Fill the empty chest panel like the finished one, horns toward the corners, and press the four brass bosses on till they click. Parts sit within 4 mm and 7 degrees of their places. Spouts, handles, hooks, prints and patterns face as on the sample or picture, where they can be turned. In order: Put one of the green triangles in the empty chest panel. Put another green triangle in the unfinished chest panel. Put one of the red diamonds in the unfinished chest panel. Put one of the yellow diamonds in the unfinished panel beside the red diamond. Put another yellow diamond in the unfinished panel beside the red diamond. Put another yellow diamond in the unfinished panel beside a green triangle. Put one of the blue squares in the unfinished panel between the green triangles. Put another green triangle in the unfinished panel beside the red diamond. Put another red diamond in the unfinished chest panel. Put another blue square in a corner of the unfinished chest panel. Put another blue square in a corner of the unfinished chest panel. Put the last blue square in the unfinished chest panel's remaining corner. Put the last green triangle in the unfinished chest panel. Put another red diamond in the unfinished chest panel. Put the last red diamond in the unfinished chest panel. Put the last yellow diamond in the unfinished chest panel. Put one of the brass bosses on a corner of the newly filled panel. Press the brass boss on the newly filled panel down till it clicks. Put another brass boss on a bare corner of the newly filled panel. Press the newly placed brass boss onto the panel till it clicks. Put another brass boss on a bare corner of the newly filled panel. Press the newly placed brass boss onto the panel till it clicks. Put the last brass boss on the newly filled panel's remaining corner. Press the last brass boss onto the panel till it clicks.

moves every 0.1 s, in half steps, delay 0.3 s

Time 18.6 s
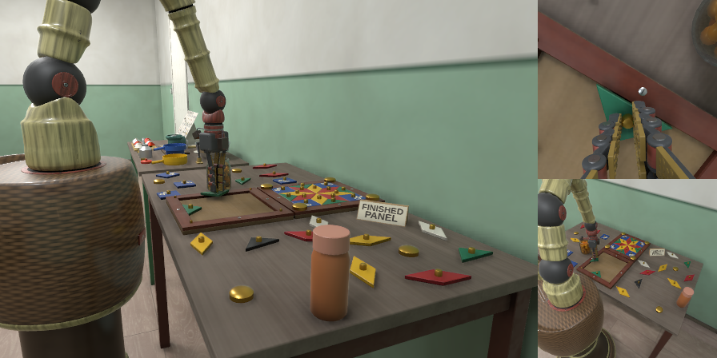C513 R459574559500600500557500582012e425411523

hold
R499498498
hold
hold
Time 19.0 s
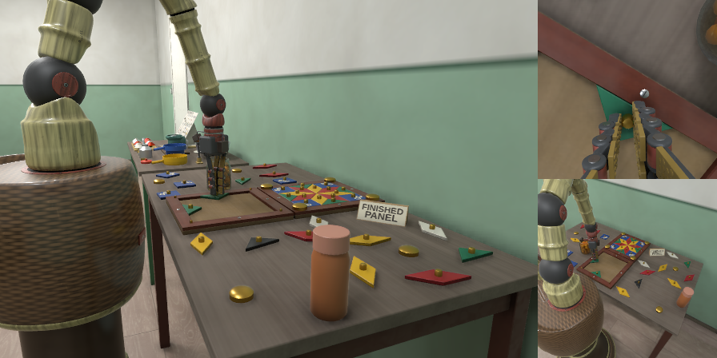C513 R459576559500600500557500582012e426413524

hold
R499494498
R497482497
R500468494500498500514
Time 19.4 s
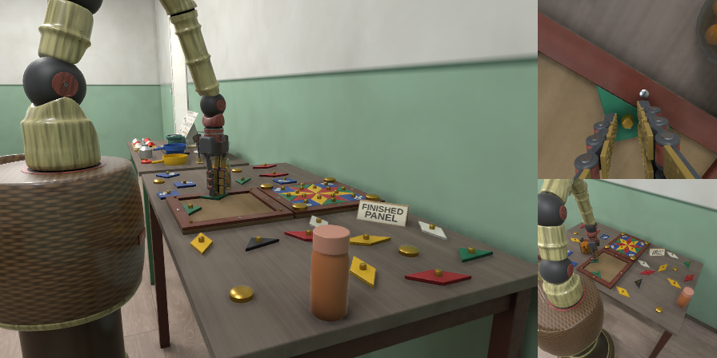C513 R459576559500600500557500582022e426413524

R514452477500496500500
R533444458500494500500
R554450437502492499500
R567468421500490500500
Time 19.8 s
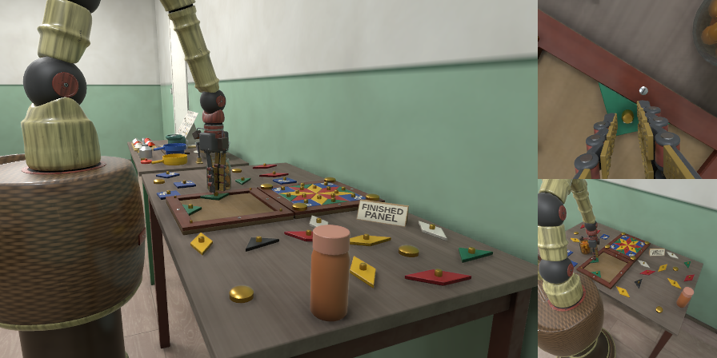C513 R461569556500600500556500583022e424409521

R572484412498488501500
R574492412497486500500
R573498413499486498500
R573498413499486498500
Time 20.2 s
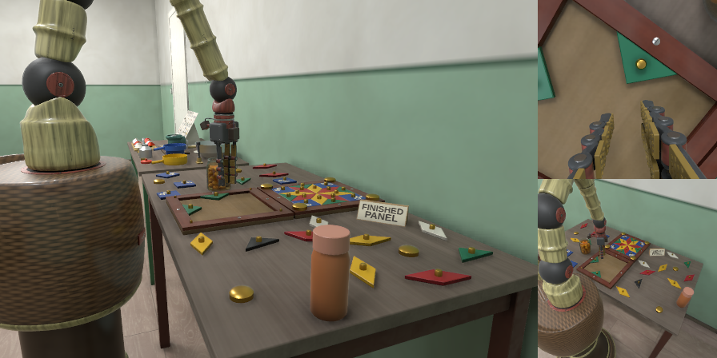C513 R473563542500600501550499587036e427405509

R572498412499488498500
R574496412499488498500
R574498412499486498500
R574498412497486497500
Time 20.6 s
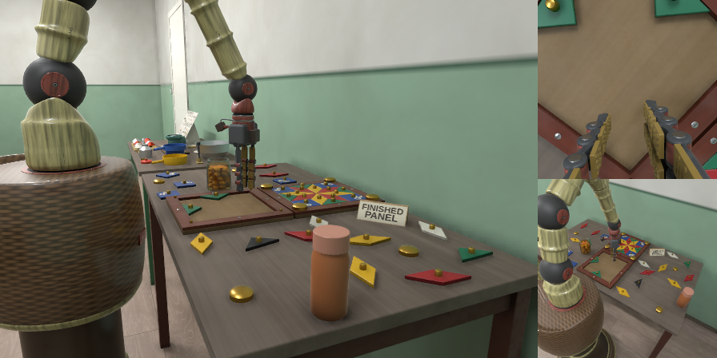C513 R490563522500600501541499591036e435406500

R573500410497488497500
R574498412499488498500
R574500412499486498500
R574502412499486498500
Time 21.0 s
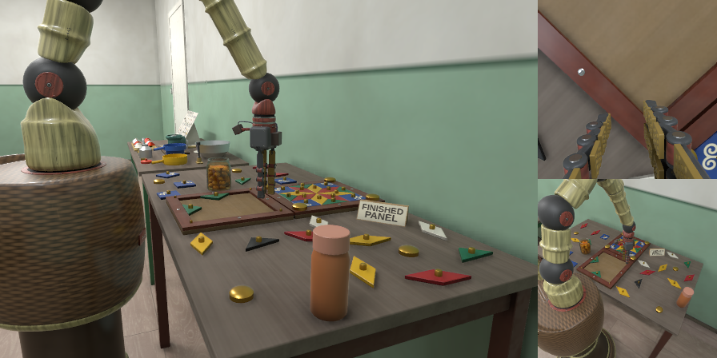C513 R504563506500600501533499594036e443409491

R573510413497488500500
R568520417497488500500
R554536434499490498500
R537544454497494497500
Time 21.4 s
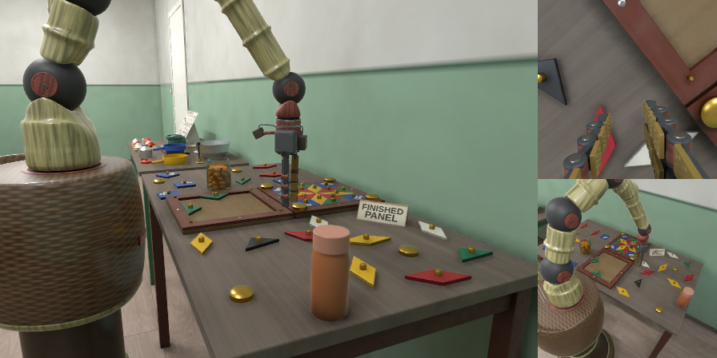C513 R519564488500600501524499597036e452414481

R516542476497496497500
R505530490
R497516500
hold
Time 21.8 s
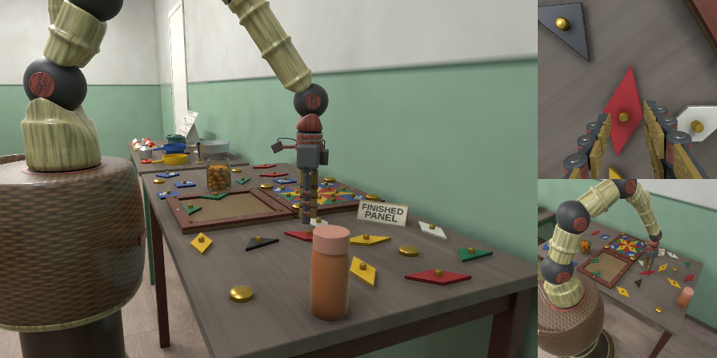C513 R528572477500600500519500598036e460422476

hold
hold
hold
hold
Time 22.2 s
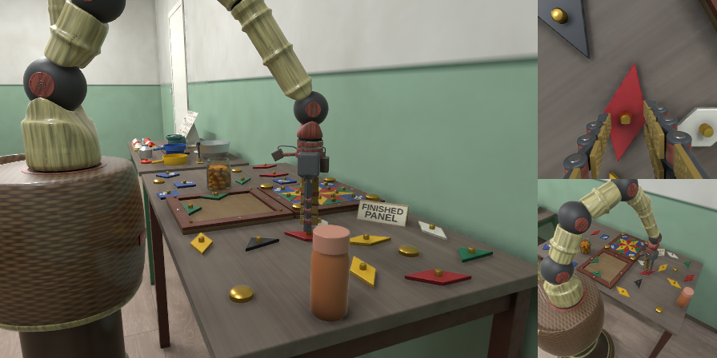C513 R528575477501600500519500598036e461424477

R499496496
hold
hold
R499498498
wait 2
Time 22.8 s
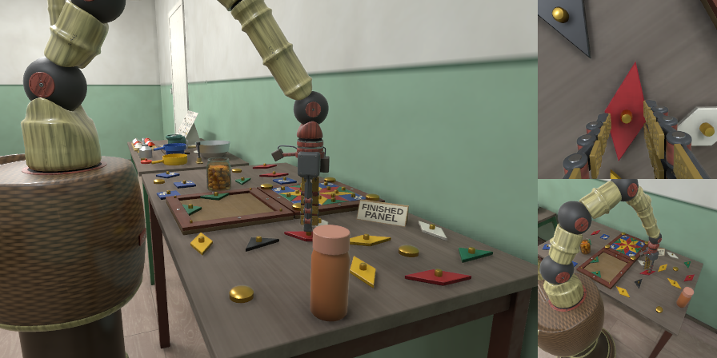C513 R528575477501600500519500598036e461424476

R497504497
R499512496500500500482
R499516496
R497512497
R496506498
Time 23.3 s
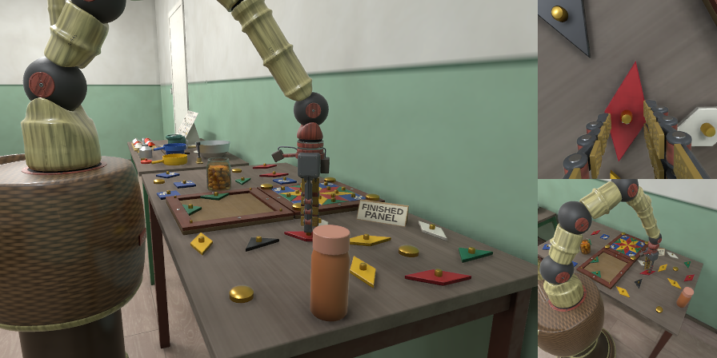C513 R528577476501600499519500598036e462425476

hold
hold
R499496498502500499482
hold
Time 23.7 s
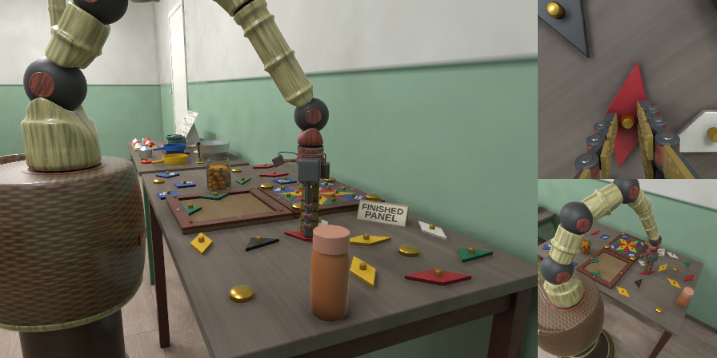C513 R528578476501600499519500598018e463426476

hold
hold
hold
hold
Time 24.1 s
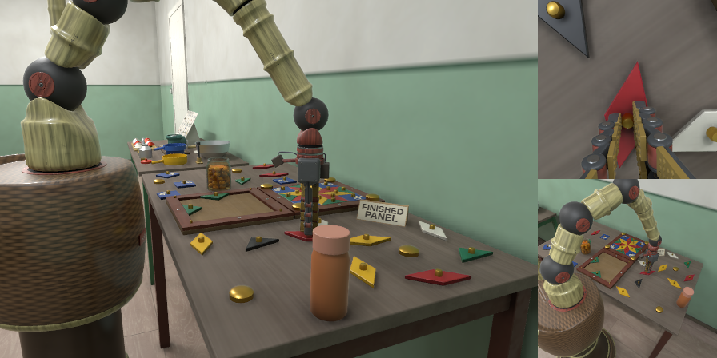C513 R528578476501600500519500598013e463426476

R497490500
R497478500
R493458504500502500500
R482438513500504500500
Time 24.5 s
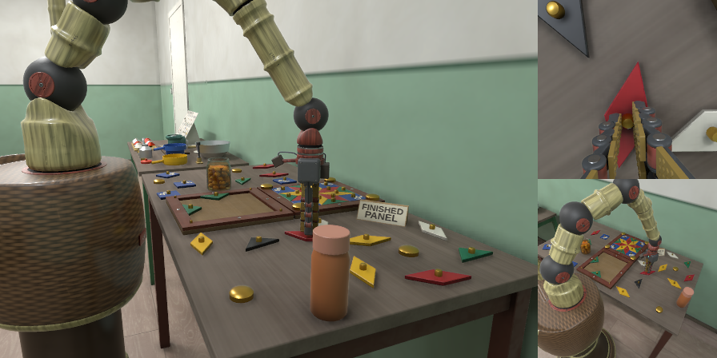C513 R528578476501600500519500598012e462426476

R464432531500508500500
R441442551500514503500
R426462567500518503500
R421480574501518502500
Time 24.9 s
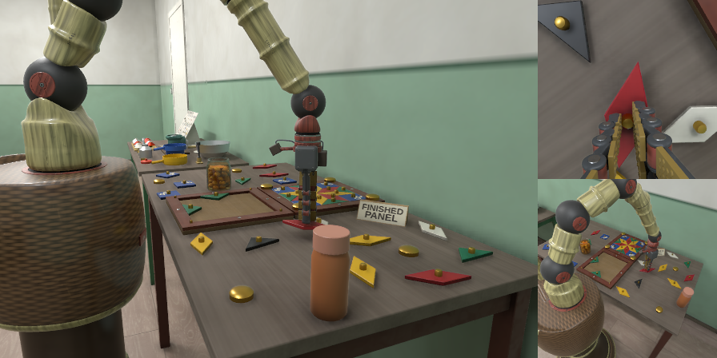C513 R525568480502600500521500598012e455418478

R418492574501518502500
R418496574501520502500
R420496572501520502500
R417500572501520502500
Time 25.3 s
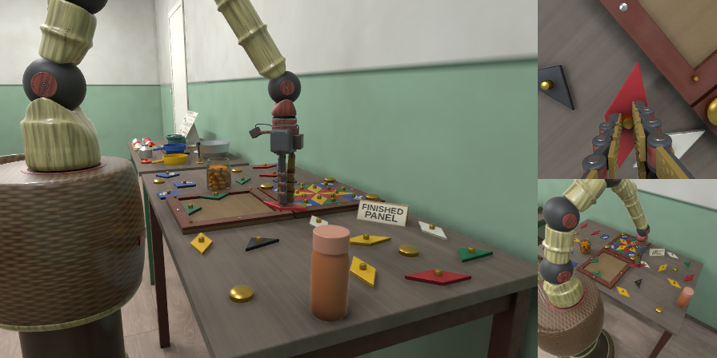C513 R507563497501600499536500593012e445410485

R418504571503520500500
R421510571503518500500
R430520563501516502500
R446532547501514502500
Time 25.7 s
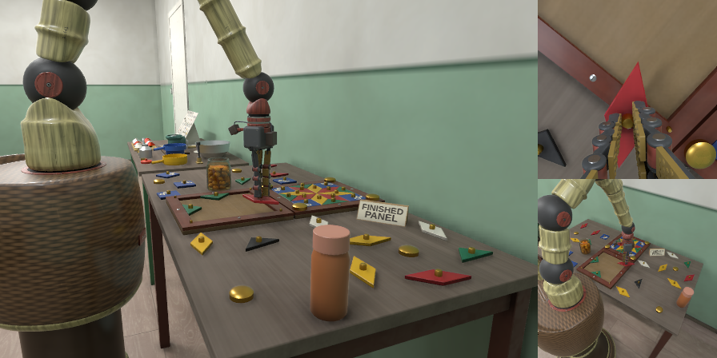C513 R493563511501600499547500588012e437406494

R464536529
R484532512503504500500
R496518501
R497506497
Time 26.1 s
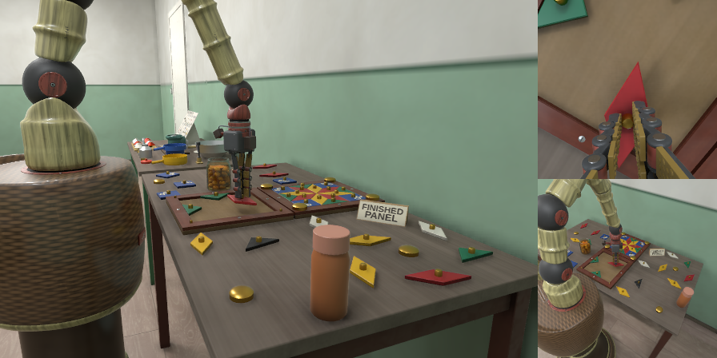C513 R481569521501600499555500583012e435408501

hold
hold
hold
R499502498
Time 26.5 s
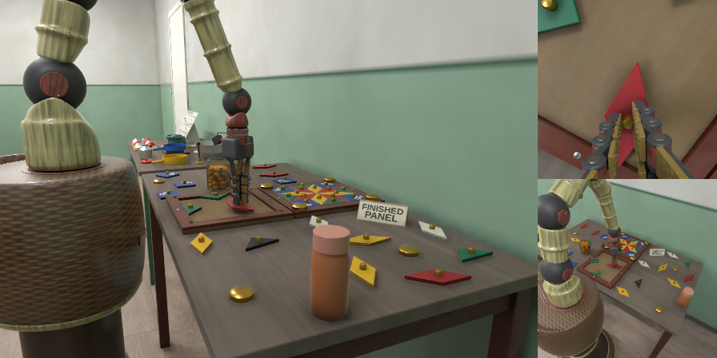C513 R481572522501600500556499583012e436410502

R499504498500498500500
R497508497
R497508497
R497510497
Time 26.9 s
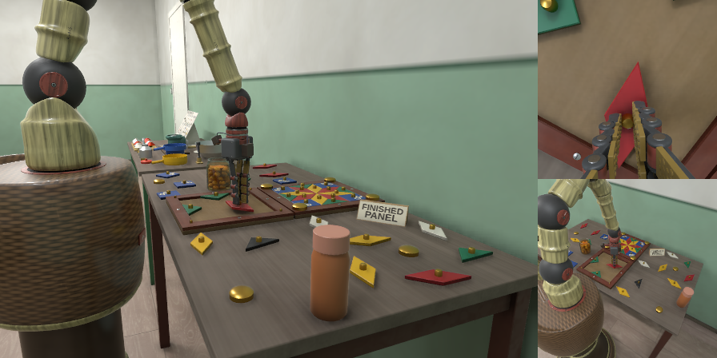C513 R481573522501600500556500583012e437410502

R499508498500500500510
hold
hold
hold
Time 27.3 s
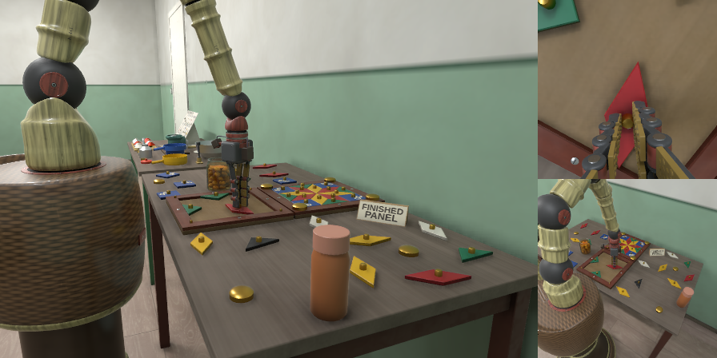C513 R481575522500600500555500583012e438412503

hold
hold
R499494498
R499484498
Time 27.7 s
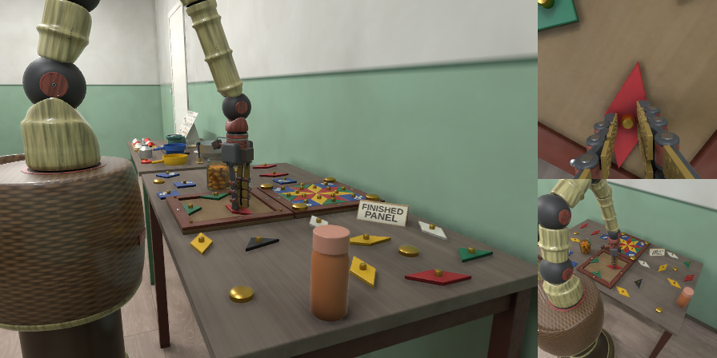C513 R481576522500600500555500583022e439412503

R496470493500500500514
R489456472500496500500
R480452446500492500500
R472460419500488500500
R465474401500486500500
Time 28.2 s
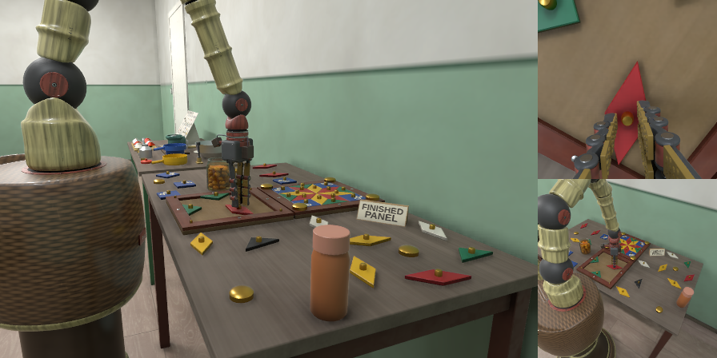C513 R481572521500600500555500583022e435408500

R464488394500486500500
R464494394498486501500
R464498394498484501500
R464502394497484500500
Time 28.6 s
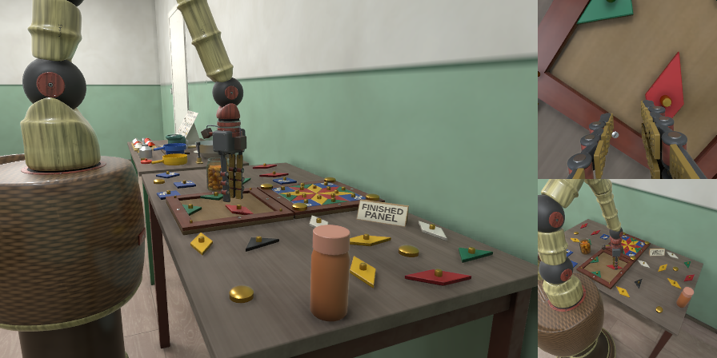C513 R474565504501600501547499588036e428402489

R464508394497484500500
R463516400497486500500
R472528419497488500500
R479538439497492500500
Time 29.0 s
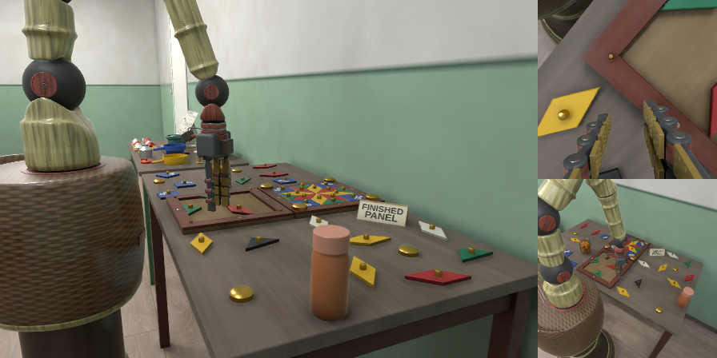C513 R467565482501600501537499593036e425400477

R490536467
R497528487498498501500
R497514497
hold
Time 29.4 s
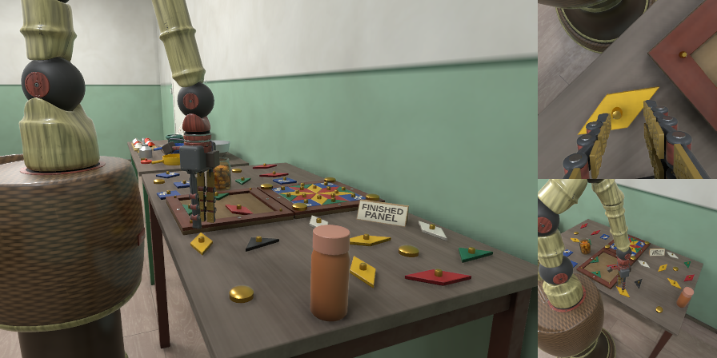C513 R462572467501600501531499595036e429404470

hold
R499506496
R500516494500500500482
R502518496
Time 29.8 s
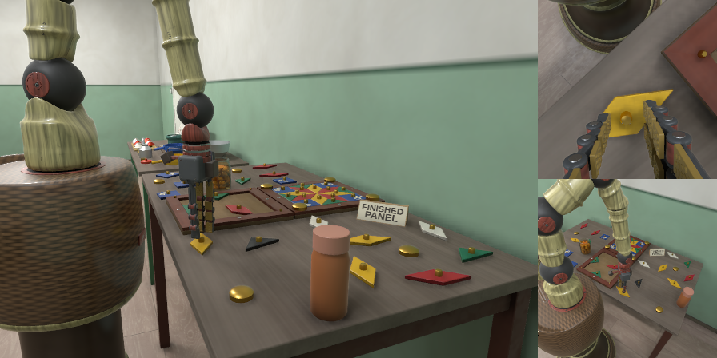C513 R461575466500600500530500595036e431406470

R500512497
hold
R496500498
hold
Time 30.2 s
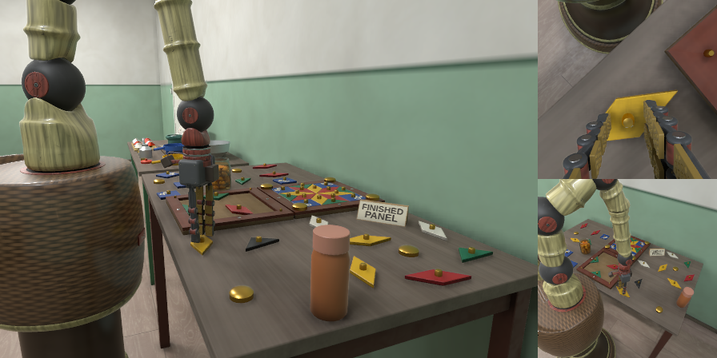C513 R462578466500600500530500595031e435408469

R499498498500500500482
hold
hold
hold
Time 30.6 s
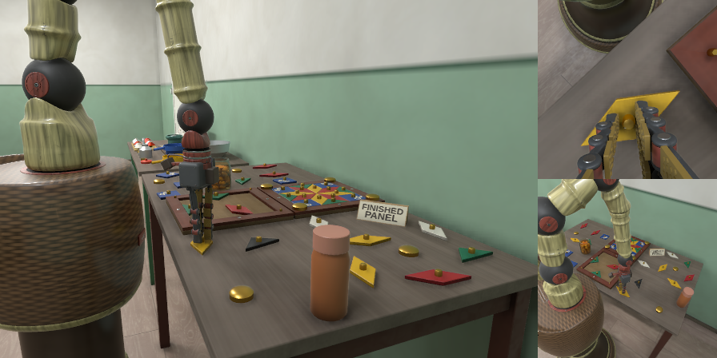C513 R462579466500600500530500595017e435409469

hold
hold
R497496500
R497486500
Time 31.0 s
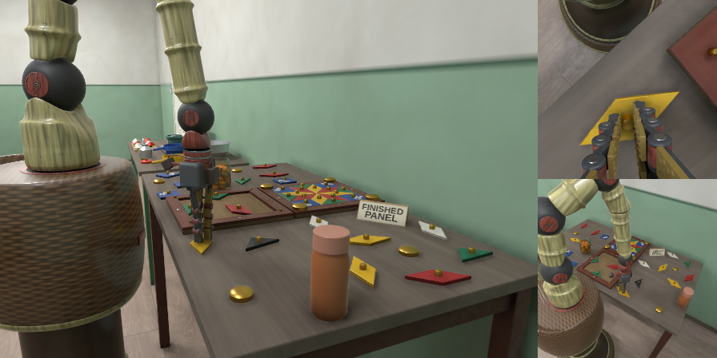C513 R462579466500600500530500595013e435409469

R498470501
R500450513500502500500
R504436529499504498500
R507440557500506500500
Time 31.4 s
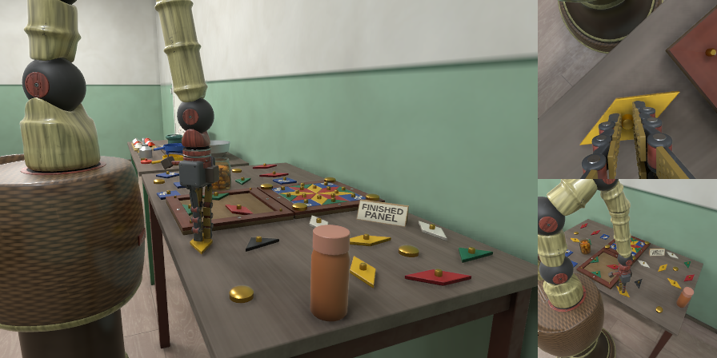C513 R462575466500600500530500595012e433407469

R508454583501508502500
R511472599501510502500
R514484604503512500500
R512494606504512499500
